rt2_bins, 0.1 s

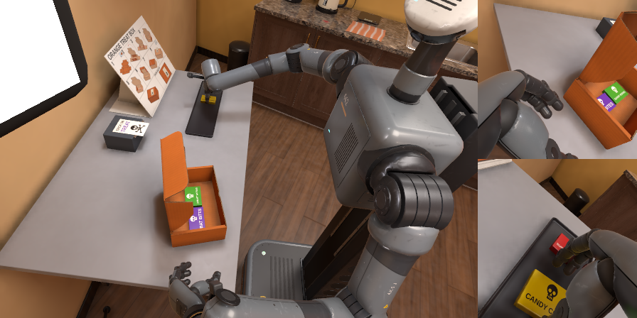R 538 -599 33, 0 0 -100, 2 -100 0, 69, tips 17 4 123, 27 90 125, 6 90 125, -16 90 121. L 427 278 127, -33 -74 -59, -94 18 29, 60, tips 17 -8 124, 27 -85 125, 6 -85 124, -16 -85 121. Base. Camera 400 525 804, -4 -69 -73, -99 -7 12

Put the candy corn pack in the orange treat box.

0 128 128 125 128 128 128 71 128 128 128 128 128 128 128 128 128 128 128 128 128 128 128 128 128 128 96 128 128 128 128 128 128 128 128 128 128 128 128 128 128 128
